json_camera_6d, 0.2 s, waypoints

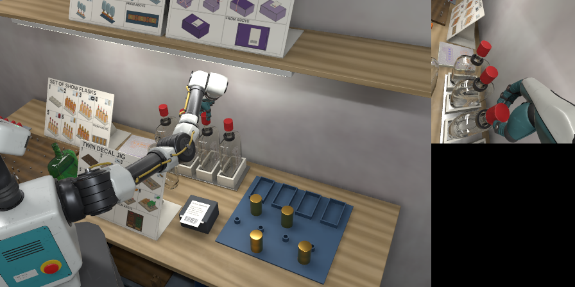R -42 -114 1707, 8 76 65, -46 -55 70, 27, tips 14 24 124, 24 67 125, 6 66 125, -10 43 56, -22 42 51. Base. Camera 1328, -8 -76 -65
{"arm": {"position": [-0.042, -0.114, 1.707], "rotation": [-0.886, 0.352, -0.303, -0.458, -0.552, 0.697], "gripper": 0.027, "thumb": [0.014, 0.024, 0.124], "index": [0.024, 0.067, 0.125], "middle": [0.006, 0.066, 0.125], "ring": [-0.010, 0.043, 0.056], "little": [-0.022, 0.042, 0.051]}, "base": [0.000, 0.000, 0.000]}

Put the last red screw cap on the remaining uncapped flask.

{"arm": {"position": [-0.041, -0.112, 1.709], "rotation": [-0.951, 0.255, -0.174, -0.296, -0.599, 0.744], "gripper": 0.012, "thumb": [0.018, 0.053, 0.114], "index": [0.022, 0.053, 0.121], "middle": [0.006, 0.052, 0.120], "ring": [-0.010, 0.043, 0.056], "little": [-0.021, 0.042, 0.051]}, "base": [0.000, 0.000, 0.000]}
